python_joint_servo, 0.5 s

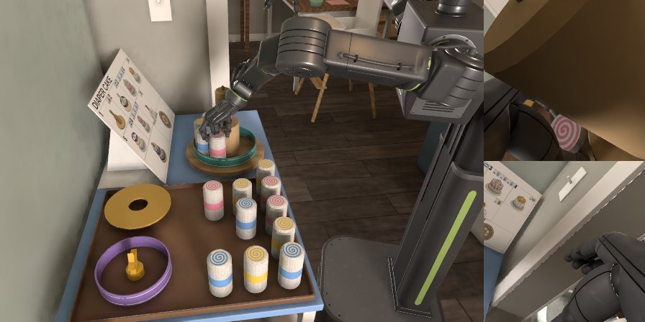R joints 137 71 -110 130 -108 72 -118, 477 -251 1174, 25 0 -97, 97 0 25, 81, tips 13 -10 103, 18 89 104, 3 89 105, -11 90 102, -24 88 86. L joints 105 18 -128 91 64 -67 114, 598 114 911, 2 1 -100, -86 -51 -2, 47, tips 12 -10 104, 20 -68 106, 6 -70 105, -8 -35 47, -18 -35 43. Torso joints 715. Base. Camera 331 942 1447, 19 -79 -59, -97 -23 0
right.servo_j([2.397, 1.240, -1.928, 2.265, -1.879, 1.260, -2.061])
right.gripper.move(0.081)
right.move_thumb(0.013, -0.010, 0.103)
right.move_index(0.018, 0.089, 0.104)
right.move_middle(0.003, 0.089, 0.105)
right.move_ring(-0.011, 0.090, 0.102)
right.move_little(-0.024, 0.088, 0.086)
left.servo_j([1.839, 0.322, -2.239, 1.592, 1.117, -1.164, 1.996])
left.gripper.move(0.047)
left.move_thumb(0.012, -0.010, 0.104)
left.move_index(0.020, -0.068, 0.106)
left.move_middle(0.006, -0.070, 0.105)
left.move_ring(-0.008, -0.035, 0.047)
left.move_little(-0.018, -0.035, 0.043)
torso.move(0.715)
base.move(0.000, 0.000, 0.000)

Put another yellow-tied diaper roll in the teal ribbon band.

right.servo_j([2.398, 1.240, -1.928, 2.266, -1.879, 1.260, -2.060])
left.servo_j([1.980, 0.414, -2.231, 1.703, 1.179, -1.160, 1.863])
left.gripper.move(0.061)
left.move_thumb(0.012, -0.003, 0.104)
left.move_index(0.020, -0.077, 0.106)
left.move_middle(0.006, -0.077, 0.105)
left.move_ring(-0.008, -0.034, 0.052)
left.move_little(-0.018, -0.033, 0.047)
